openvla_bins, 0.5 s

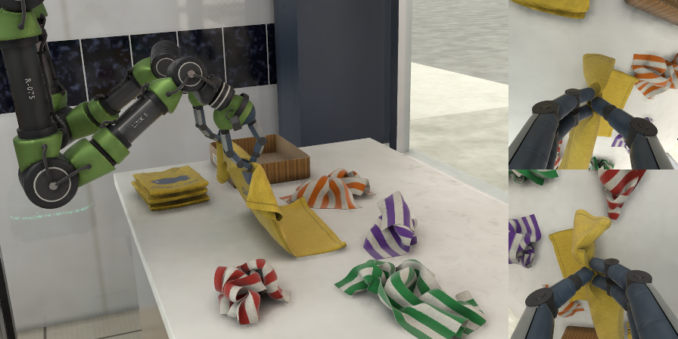R -12 -17 1416, 27 90 35, -95 31 -6, 0, tips 0 -8 145, 12 4 147, -12 4 146. L -92 -91 1661, 26 90 35, 87 -38 32, 0, tips 0 6 145, 12 -6 147, -12 -6 146. Base. Camera 644, -5 -95 -30

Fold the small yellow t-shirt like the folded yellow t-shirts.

127 129 128 128 128 129 0 128 128 128 128 128 128 128 128 128 127 129 129 129 128 129 1 128 128 128 128 128 128 128 128 128 128 128 128
